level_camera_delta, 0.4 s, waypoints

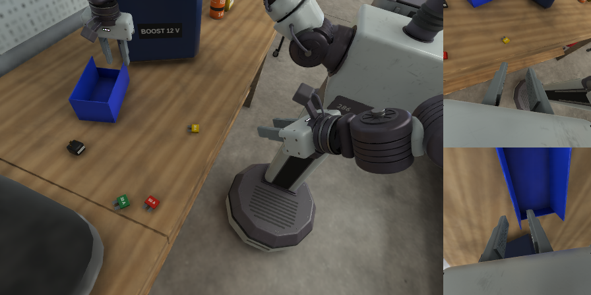R -240 460 597, 0 100 0, -100 0 0, 36. L 153 378 330, -44 66 60, 80 0 59, 36. Camera 1512, 11 81 57, 99 -14 0

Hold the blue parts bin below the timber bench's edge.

R500500500500500500500 L468523535510485509500
